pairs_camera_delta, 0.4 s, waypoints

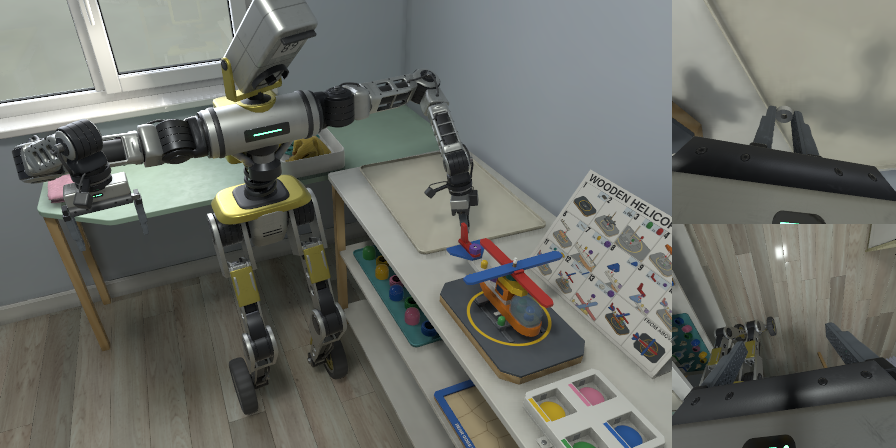R -445 23 1023, 4 82 56, -91 26 -31, 110. L 378 7 1499, 24 83 50, 29 -55 78, 23. Base. Camera 917, -4 -82 -57

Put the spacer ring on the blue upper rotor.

R: position x=+0 y=+0 z=+0 | L: position x=+5 y=-9 z=-147 rotation rx=+0.2 ry=+2.6 rz=+1.9 grip=-23 | base forward=+0 left=+0 turn_left=+0.0
